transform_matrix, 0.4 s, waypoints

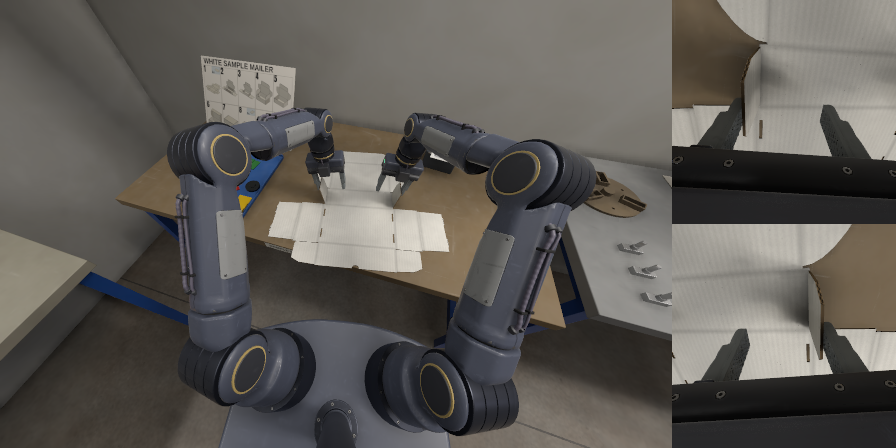R 586 -120 73, 0 16 -99, 0 -99 -16, 70. L 586 78 72, 0 -16 -99, 0 -99 16, 74. Base. Head 6 54. Camera 46 7 613, 58 6 -82, 10 -99 0
right matrix: 1.000 -0.002 0.002 0.586 -0.002 -0.987 0.161 -0.120 0.002 -0.161 -0.987 0.073; gripper: 0.070
left matrix: 1.000 0.001 -0.001 0.586 0.001 -0.987 -0.159 0.078 -0.001 0.159 -0.987 0.072; gripper: 0.074
base: 0.000 0.000 0.000
head: 0.100 0.951

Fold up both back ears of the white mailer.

right matrix: 1.000 -0.002 -0.001 0.586 -0.002 -0.944 0.330 -0.098 -0.002 -0.330 -0.944 0.064; gripper: 0.036
left matrix: 1.000 0.000 -0.002 0.586 -0.001 -0.945 -0.328 0.056 -0.002 0.328 -0.945 0.064; gripper: 0.036
base: 0.000 0.000 0.001
